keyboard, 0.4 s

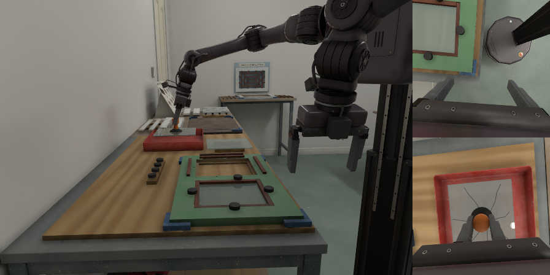R -143 214 1233, -29 96 -3, -2 3 100, 30. L 229 187 530, 0 98 20, 100 0 2, 110. Camera 330, 0 23 97, 100 2 0

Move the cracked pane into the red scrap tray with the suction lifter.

R> a3 w7 x30
